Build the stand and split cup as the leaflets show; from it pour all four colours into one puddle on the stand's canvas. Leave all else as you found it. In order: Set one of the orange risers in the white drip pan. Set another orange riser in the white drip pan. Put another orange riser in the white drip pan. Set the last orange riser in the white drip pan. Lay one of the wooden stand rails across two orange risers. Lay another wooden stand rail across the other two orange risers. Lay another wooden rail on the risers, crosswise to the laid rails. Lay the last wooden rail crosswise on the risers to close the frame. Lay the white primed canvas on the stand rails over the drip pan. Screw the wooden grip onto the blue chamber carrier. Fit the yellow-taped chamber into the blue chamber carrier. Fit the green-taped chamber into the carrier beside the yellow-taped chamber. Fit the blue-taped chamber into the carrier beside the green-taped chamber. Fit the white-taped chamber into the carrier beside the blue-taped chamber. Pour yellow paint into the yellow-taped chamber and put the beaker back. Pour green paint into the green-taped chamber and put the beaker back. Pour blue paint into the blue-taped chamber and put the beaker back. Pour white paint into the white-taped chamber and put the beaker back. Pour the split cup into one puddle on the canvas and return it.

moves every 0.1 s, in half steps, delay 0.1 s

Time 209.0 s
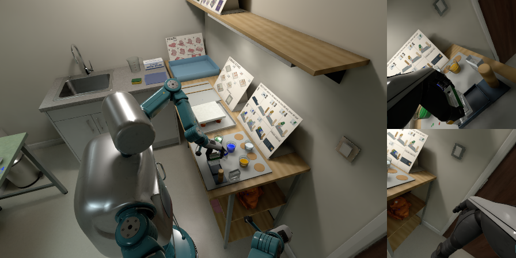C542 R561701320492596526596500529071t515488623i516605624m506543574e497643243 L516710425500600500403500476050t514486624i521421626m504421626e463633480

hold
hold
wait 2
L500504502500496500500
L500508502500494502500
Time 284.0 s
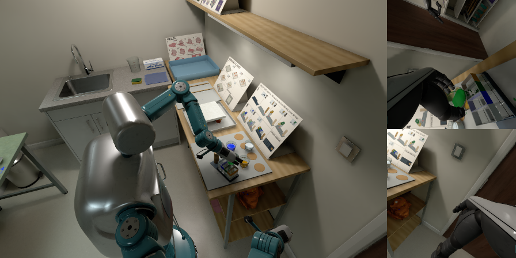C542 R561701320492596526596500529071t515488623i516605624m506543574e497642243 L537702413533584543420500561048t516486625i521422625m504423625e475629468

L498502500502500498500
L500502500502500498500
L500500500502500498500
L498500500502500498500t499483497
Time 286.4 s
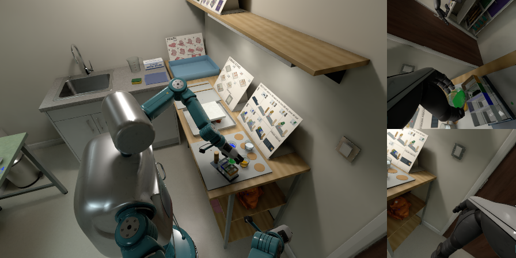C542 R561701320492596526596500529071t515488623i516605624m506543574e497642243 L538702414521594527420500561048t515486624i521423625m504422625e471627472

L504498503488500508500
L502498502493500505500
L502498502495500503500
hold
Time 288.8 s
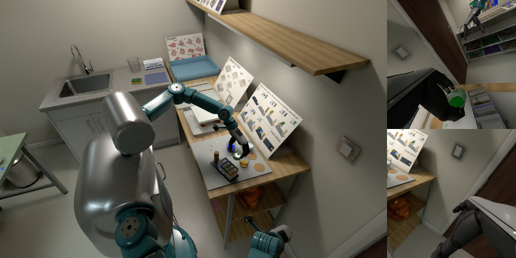C542 R561701320492596526596500529071t515488623i516605624m506543574e497642243 L544696419486597481420501560048t515486625i521422625m504422625e470638475

L506496520483498513500
L497500534486494509500
L484502558488488508500
L471506582489484506500e453510539
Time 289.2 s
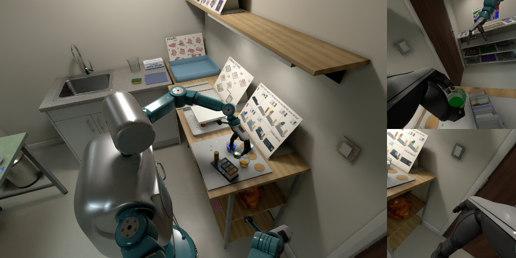C542 R561701320492596526596500529071t515488623i516605624m506543574e497642243 L544695424479593470419501558048t515486625i521422625m504422625e468642477

L464508597491482506500e442508543
L460510604491480504500e438512542
L460510604491480504500e439510537
L458512606491480506500
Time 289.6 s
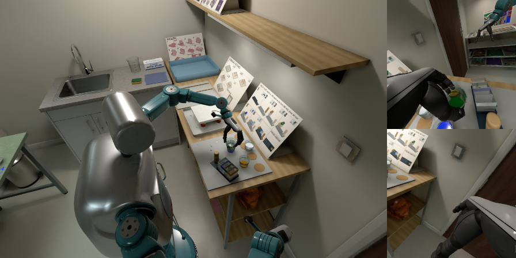C542 R561701320492596527596500529071t515488623i516605624m506543574e497642243 L537697444481590460412502547048t515486625i521422625m504422625e455644486

L458512606491480506500
L460514604493482505500
L465526591493484505500
L471542570495486503500
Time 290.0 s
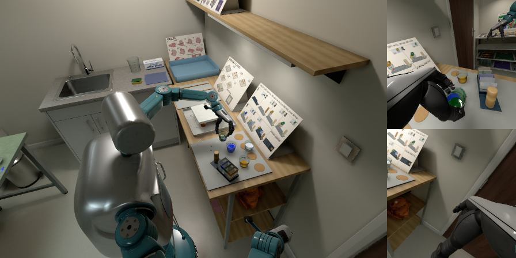C542 R561701320492596526596500529071t515488623i516605624m506543574e497642243 L529699465484586452406501534048t515486625i521422625m504422625e445648490

L484560540498492502500e496522501
L495570515e513524495
L502562500
L502544498
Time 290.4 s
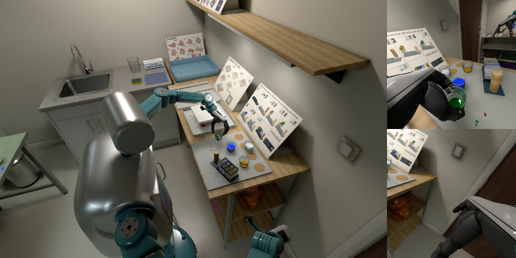C542 R561701320492596526596500529071t515488623i516605624m506543574e497642243 L526712473485585449404500529048t515486625i521422625m504422625e445653489

L500530498
L500520500
L500510500
hold
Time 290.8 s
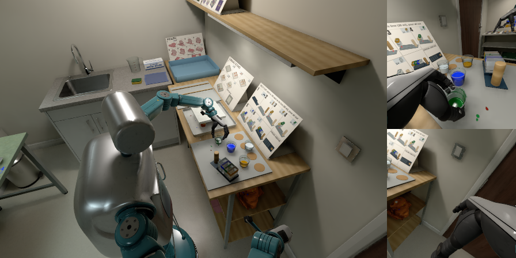C542 R561701320492596526596500529071t515488623i516605624m506543574e497642243 L526718472485585450404500529048t515486625i521422625m504422625e446655489

hold
Lt501483497i499510498m501506499
L500500500t500492499i500505499m500503499
Lt500501500i501500500m499500500
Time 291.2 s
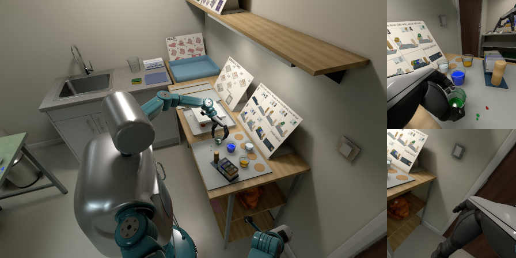C542 R561701320492596526596500529071t515488623i516605624m506543574e497642243 L526718472485585450404500529048t515486624i521423625m504422625e446655489

Li500499500m500499500
Lt500501500i500498500m500498500
Lt500501500i500498500m500498500
Lt500502500i500497500m500497500
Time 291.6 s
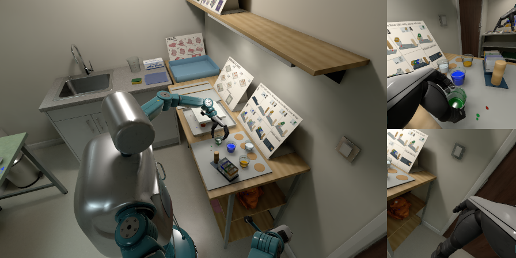C542 R561701320492596526596500529071t515488623i516605624m506543574e497642243 L526718472485585450404500529053t515489624i522420625m504420625e446655489

Lt500508500i500491500m500492500
Lm500492500
Lt500505500
Lt500501500
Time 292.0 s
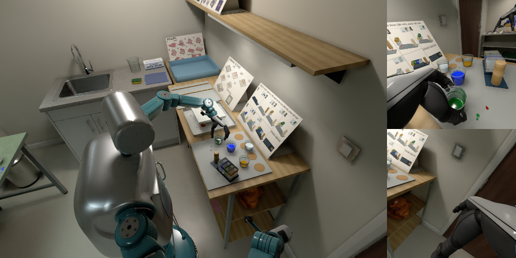C542 R561701320492596526596500529071t515488623i516605624m506543574e497642243 L526718472485585450404500529068t515495625i522412625m504413625e446655489

Li499500500
hold
hold
L500482500t501502500i500498500m500498500
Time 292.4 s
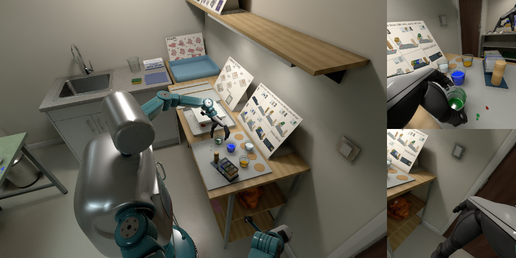C542 R561701320492596526596500529071t515488623i516605624m506543574e497642243 L526718472485585450404500529069t515496625i521411625m504412625e446655489

L500460500
L504438499t500501500
L511430494500496500500
L538444485500490500500
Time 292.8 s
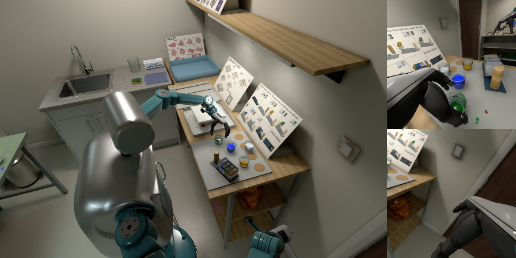C542 R561701320492596526596500529071t515488623i516605624m506543574e497642243 L527709472485585450404501529072t515497625i521409625m504410625e444651490

L562464476500482500500
L571480472500480500500
L564488476500482500500
L546494483500486500500
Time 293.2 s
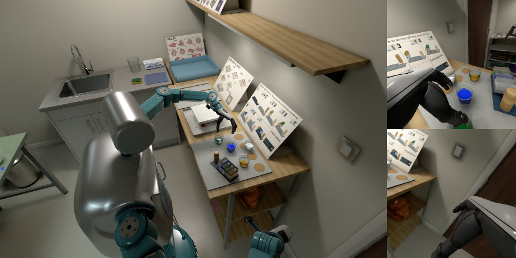C542 R561701320492596526596500529071t515488623i516605624m506543574e497642243 L539701467491585448402500518072t515497625i521409625m504410625e452649487

L531498488500492500500
L515500495
hold
hold
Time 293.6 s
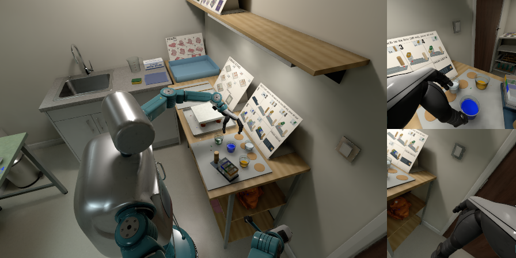C542 R561701320492596526596500529071t515488623i516605624m506543574e497642243 L545701465493585448401500513072t515497625i521409625m504410625e455649485

hold
hold
L500500500500498500500
hold
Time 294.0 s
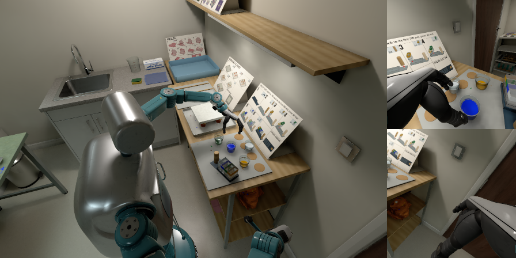C542 R561701320492596526596500529071t515488623i516605624m506543574e497642243 L545701465493585448401500513072t515497625i521409625m504410625e454649486

hold
L500516488
L499536477
L496550469e502514498
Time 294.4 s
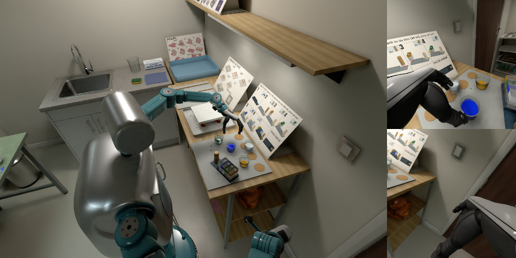C542 R561701320492596526596500529071t515488623i516605624m506543574e497642243 L545703464494585448401500512072t515497625i521409625m504410625e454650486

L497552467e507514497
L499548467
L497542473
L496534479
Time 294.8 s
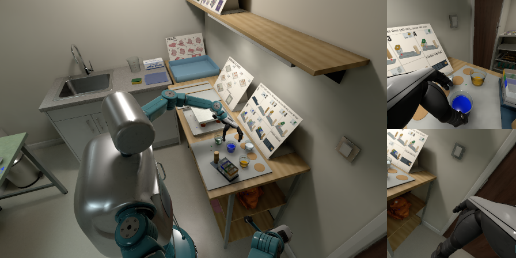C542 R561701320492596526596500529071t515488623i516605624m506543574e497642243 L544713457494585448401500512072t515497625i521409625m504410625e455653485

L497526483
L500514490
hold
hold
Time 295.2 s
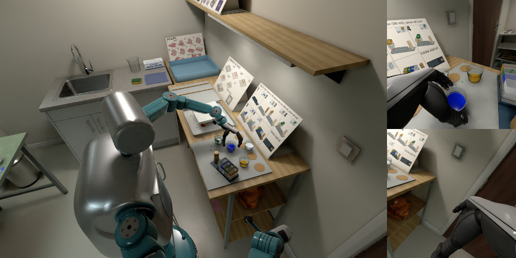C542 R561701320492596526596500529071t515488623i516605624m506543574e497642243 L544718454494585448401500512072t515497625i521409625m504410625e455655485

hold
Lt500496500i500505500m501505500
hold
Lt500496500i500505500m500505500
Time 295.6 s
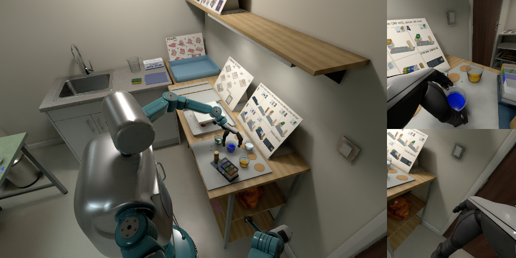C542 R561701320492596526596500529071t515488623i516605624m506543574e497642243 L544718454494585448401500512068t515495625i521412625m504412625e455655484

Lt500496500i500505500m500505500
Lt500496500i500505500m500505500
Lt500496500i500505500m500505500
Lt500496500i500505500m500505500
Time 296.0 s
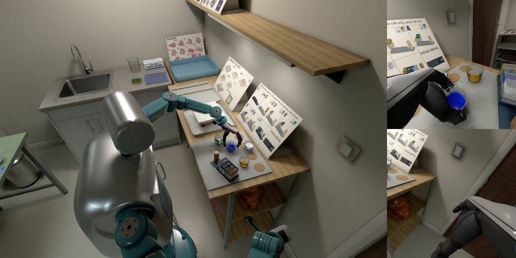C542 R561701320492596526596500529071t515488623i516605624m506543574e497642243 L544718454494585448401500512058t515491625i521418625m504418625e455655485

Lt500496500i500505500m500505500
Lt500501500i500505500m500505500
Lt500497500i500502500m500501500
Lt500489499i500505499m500501499
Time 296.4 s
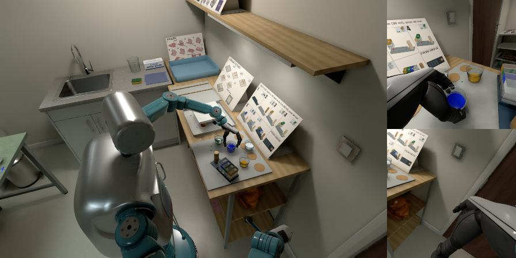C542 R561701320492596526596500529071t515488623i516605624m506543574e497642243 L544718454494585448401500512053t515491625i521422625m504423626e455655485

Lt501481498i500508499m500503499
Lt501482498i500509499m500504499
Lt501482498i500512499m500508499
Li500513498
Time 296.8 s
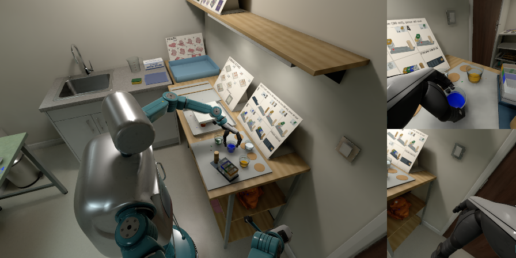C542 R561701320492596526596500529071t515488623i516605624m506543574e497642243 L544718454494585448401500512049t515486624i521422625m504422625e455655485

hold
Lt501482497
L500498500
L500480500
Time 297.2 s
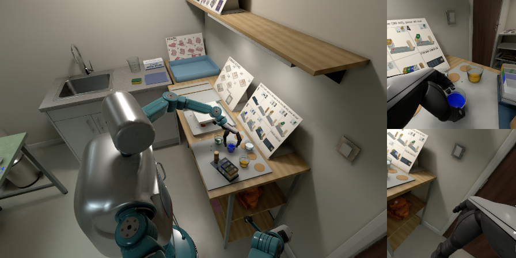C542 R561701320492596526596500529071t515488623i516605624m506543574e497642243 L544718454494585448401500512048t515486624i522424625m504423625e455655485

L500458500
L500434500
L498420498500502500500e492456509
L500428482502510498500
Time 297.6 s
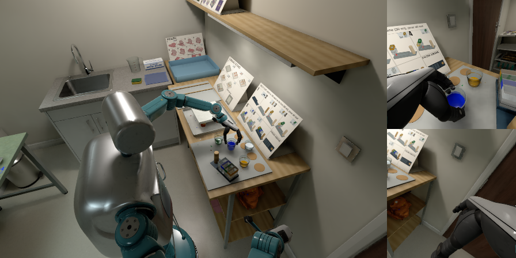C542 R561701320492596526596500529071t515488623i516605624m506543574e497642243 L544708454494585448401500512048t515486624i522424625m504423625e453649486

L500446461505520497500
L501468445509528498500
L501480435511534496500
L500486433511536496500
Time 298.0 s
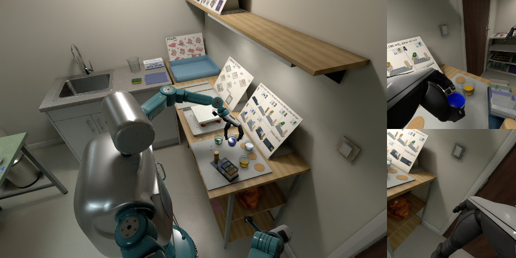C542 R561701320492596526596500529071t515488623i516605624m506543574e497642243 L543698446488588453404501527048t515486624i522424625m504423625e457645484

L498488430509536496500e537488477
L500488433511534496500
L499488436511532494500
L494492448511526494500
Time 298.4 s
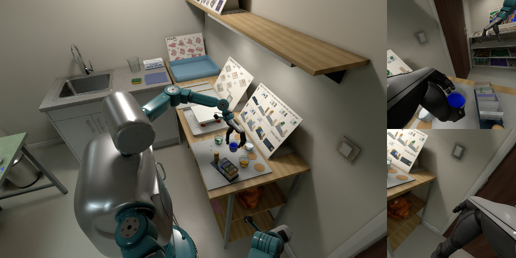C542 R561701320492596526596500529071t515488623i516605624m506543574e497642243 L543696432480591465414501550048t515486624i522424625m504423625e465642479

L492498460511518494500
L487502473512508492500
L486506479512504490500
L483506484515502489500
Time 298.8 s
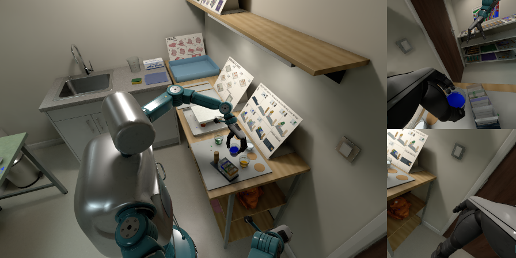C542 R561701320492596526596500529071t515488623i516605624m506543574e497642243 L541696425482595475420500560048t515486624i522424625m504423625e465640479

L481508484515500489500t502482497i499511498
L480508486515500489500
L480508486515500489500e491470502
L486506489512500490500
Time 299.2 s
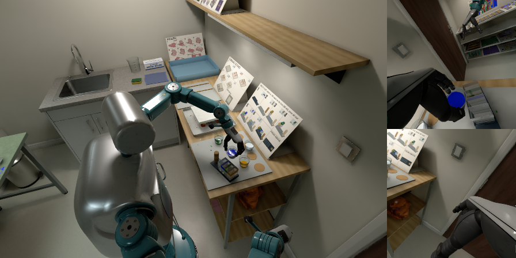C542 R561701320492596526596500529071t515488623i516605624m506543574e497642243 L537698422489598485420500560048t516486624i521424625m504423625e463635480

L489504492509500494500
L495504495
L498500498502500498500
hold
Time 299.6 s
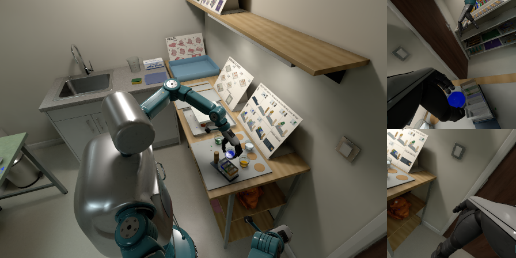C542 R561701320492596526596500529071t515488623i516605624m506543574e497642243 L536699421493599491420500560048t516486624i521424625m504423625e463633480

hold
hold
hold
hold
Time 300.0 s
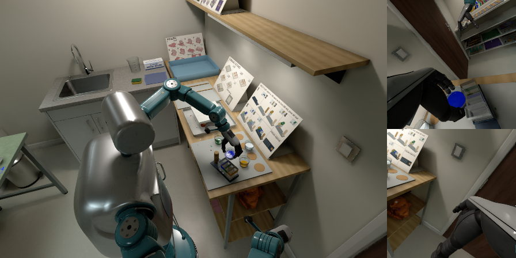C542 R561701320492596526596500529071t515488623i516605624m506543574e497642243 L536699421494599491420500560048t516486624i521424625m504423625e463633480

hold
hold
hold
hold
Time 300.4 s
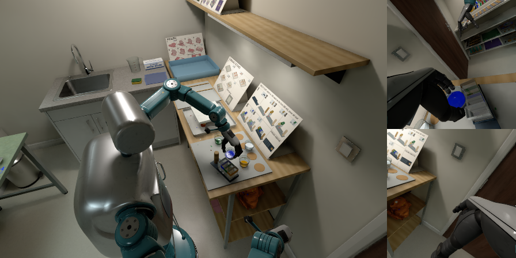C542 R561701320492596526596500529071t515488623i516605624m506543574e497642243 L536699421494599491420500560048t516486624i521424625m504423625e463633480

hold
hold
L498502500502500498500
L496504497505500497500
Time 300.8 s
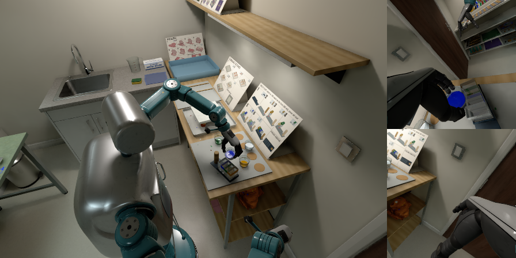C542 R561701320492596526596500529071t515488623i516605624m506543574e497642243 L536699421494599491420500560048t516486624i521424625m504423625e463633480

L496504497509500494500t500482497
L497506495515500489500
L497508495517500487500
L497506495519500486500
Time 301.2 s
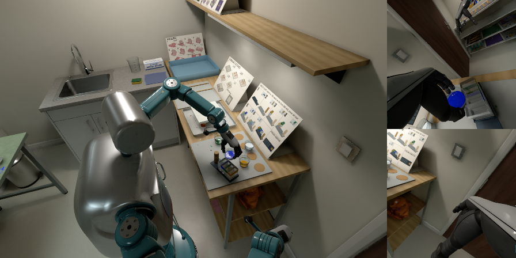C542 R561701320492596526596500529071t515488623i516605624m506543574e497642243 L535700420500600499420500560048t515486624i521424625m504423625e463629479

L495506495519500486500
L495506493519502486500
L495506495519502488500e508492491
L497502495517500487500
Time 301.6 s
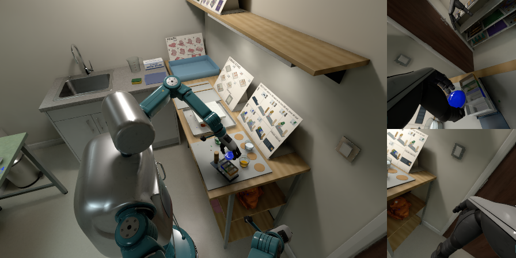C542 R561701320492596526596500529071t515488623i516605624m506543574e497642243 L535701420510599513420500561048t515486624i521424625m504423625e464627477

L498500498512500490500
L498500498507500493500
hold
L500502498502500498500
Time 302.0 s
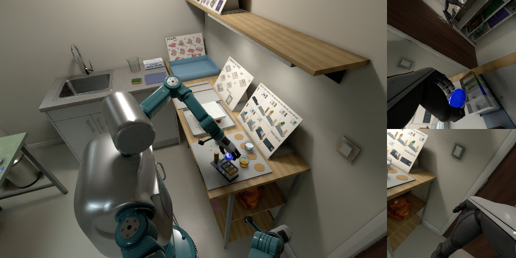C542 R561701320492596526596500529071t515488623i516605624m506543574e497642243 L534702420516597520420500560048t515486624i521424625m504423625e465627477

L500500498502500498500
L500500500502500498500
L500500500502500498500
L498500500502500498500
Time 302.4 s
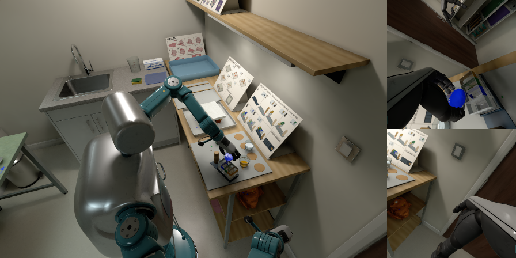C542 R561701320492596526596500529071t515488623i516605624m506543574e497642243 L534702420517596522420500560048t515486624i521424625m504423625e465627476

L498500498502500498500
hold
L500500500502500498500
L500500500
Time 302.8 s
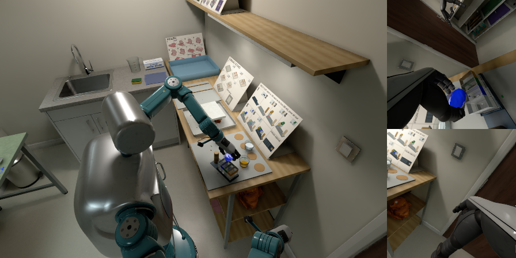C542 R561701320492596526596500529071t515488623i516605624m506543574e497642243 L534702419518596523420500560048t515486624i521424625m504423625e465627476

L498500500502500498500
L498500500502500498500
L500500500502500498500
L500500498502500498500
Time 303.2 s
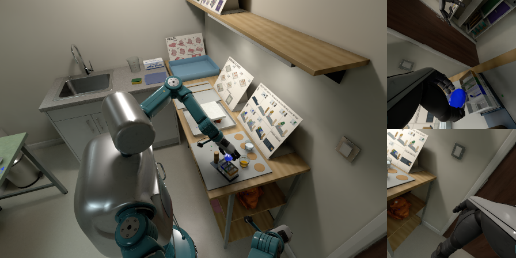C542 R561701320492596526596500529071t515488623i516605624m506543574e497642243 L534702419519595525420500560048t515486624i521424625m504423625e466628476

L500500498502500498500
L498502500502500498500
hold
L498500500502500498500
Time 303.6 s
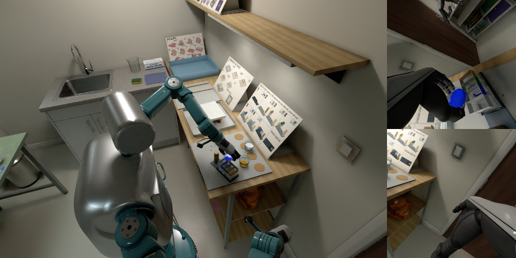C542 R561701320492596526596500529071t515488623i516605624m506543574e497642243 L534702419520594526420500560048t515486624i521424625m504423625e466628476

hold
L500500498502500498500
L500500498503500496500
hold
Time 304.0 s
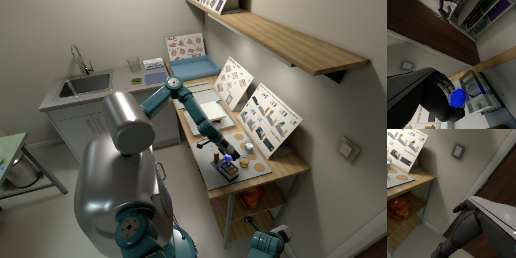C542 R561701320492596526596500529071t515488623i516605624m506543574e497642243 L534702419521594528420500560048t515486624i521424625m504423625e466628476

L498500500502500498500
hold
L500500500502500498500
hold
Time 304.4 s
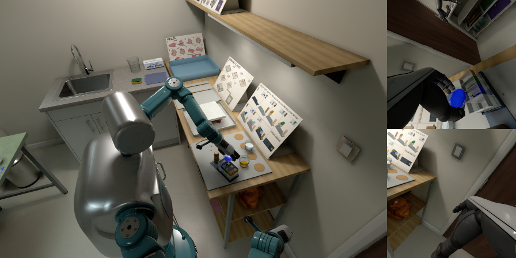C542 R561701320492596526596500529071t515488623i516605624m506543574e497642243 L534702419522593529420500560048t515486624i521424625m504423625e466628476

L498500498502500498500
L498500498502500498500e503496496
L500500498502500498500e503494496
L500500500502500498500e500496500
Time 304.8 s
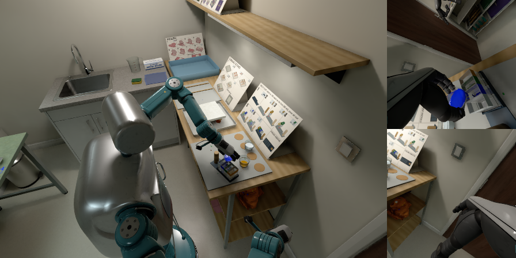C542 R561701320492596526596500529071t515488623i516605624m506543574e497642243 L534702419523592530420500560048t515486624i521424625m504423625e467628475

L498502500502500498500e503498496
L498500500502500498500e503498496
L500500498502500498500e502500498
Lt500482498m501507498
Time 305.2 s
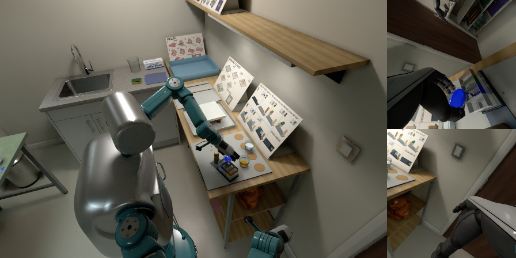C542 R561701320492596526596500529071t515488623i516605624m506543574e497642243 L534702419524592532420500560048t515486624i521424625m504423625e467627475

L500500500500500498500
hold
hold
hold
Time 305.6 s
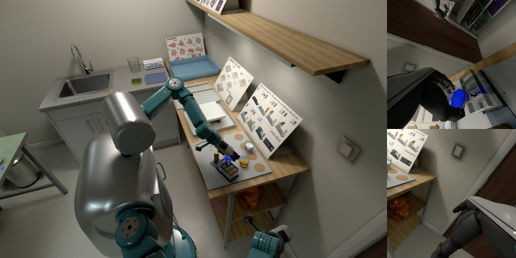C542 R561701320492596526596500529071t515488623i516605624m506543574e497642243 L534702419525591532420501560048t515487624i521424625m505424625e467628475

hold
hold
hold
L500500500502500500500
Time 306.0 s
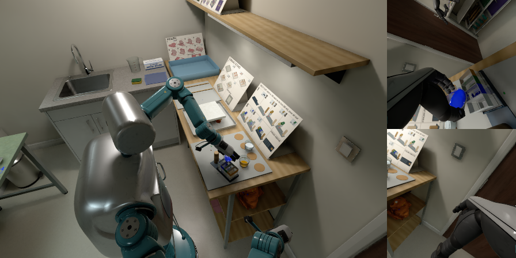C542 R561701320492596526596500529071t515488623i516605624m506543574e497642243 L534702419525591532420501560048t515487624i521424625m505424625e467628475

L500500500502500498500
L498500498502500498500
L498500498502500498500
L498500498502500498500
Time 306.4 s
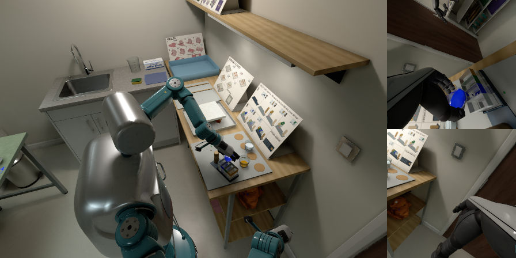C542 R561701320492596526596500529071t515488623i516605624m506543574e497642243 L534702419526591534420500560048t515487624i521424625m505424625e468628474

L500500500502500498500
L500500500502500498500
hold
L498502498502500498500
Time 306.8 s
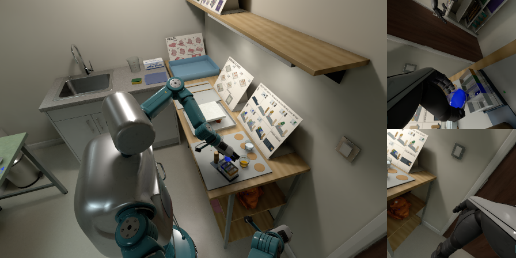C542 R561701320492596526596500529071t515488623i516605624m506543574e497642243 L534702419527590535420500560048t515487624i521424625m505424625e468628474

Lt502482497
L498500500502500498500
L500500500502500498500
L500500500502500498500
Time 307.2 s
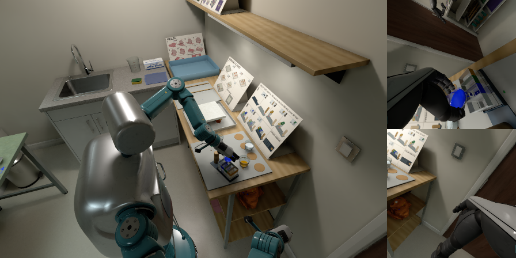C542 R561701320492596526596500529071t515488623i516605624m506543574e497642243 L533702419528589536420500560048t516487624i521424625m505424625e469628474

L500500498502500498500
L500500498502500498500
L500500500
L500498502495500503500
